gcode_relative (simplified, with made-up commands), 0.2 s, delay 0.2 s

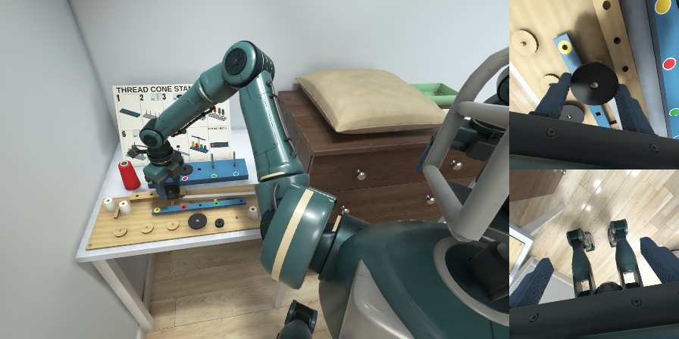R 352 -21 1063, 0 0 -100, 0 -100 0, 110. L 134 644 845, 0 0 -100, 100 9 0, 56. Base. Camera -216 168 1417, 66 35 -66, 50 -87 4

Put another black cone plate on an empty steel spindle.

T2 G91 G1 X42.6 Y-1.4 Z8.6 A0.0 B0.2 C-5.4 S50.5
